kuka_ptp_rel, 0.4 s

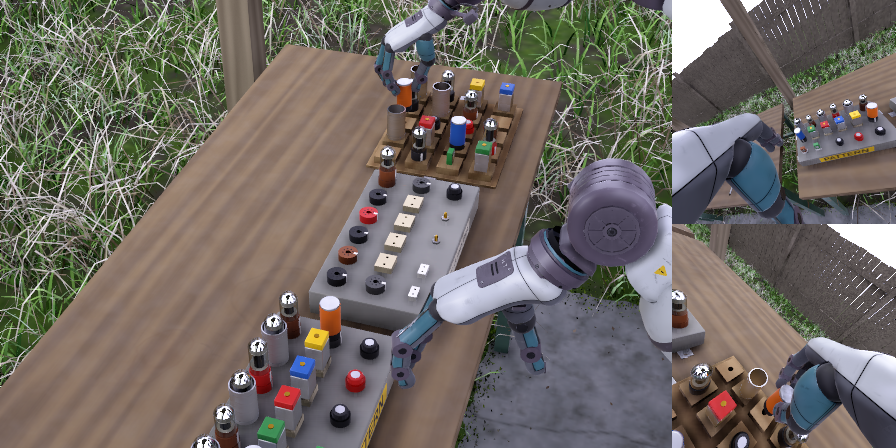R joints 145 73 -102 93 -97 61 -159, 802 -524 94, 0 0 -100, 100 2 0, 21, tips 22 39 152, 34 81 154, 8 81 154. L joints 135 63 -63 84 78 -91 18, 799 495 308, 0 0 -100, -100 0 0, 119, tips 22 14 152, 30 -130 154, 6 -130 154. Torso joints 281. Base. Camera 935 1224 1062, 1 -79 -61, -100 0 -2

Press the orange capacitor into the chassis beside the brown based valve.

R: PTP_REL {A1 6.46, A2 -4.54, A3 -0.76, A4 4.78, A5 -5.93, A6 10.01, A7 19.32}
R: GRIP(6.1)
R: SET_thumb({thumb_x -1.8, thumb_y -1.6, thumb_z 2.0})
R: SET_index({index_x 0.1, index_y 0.8, index_z 1.0})
R: SET_middle({middle_x 0.5, middle_y 1.6, middle_z 0.5})
L: PTP_REL {A1 0.04, A2 -0.10, A3 -0.02, A4 -0.08, A5 -0.04, A6 -0.04, A7 -0.01}
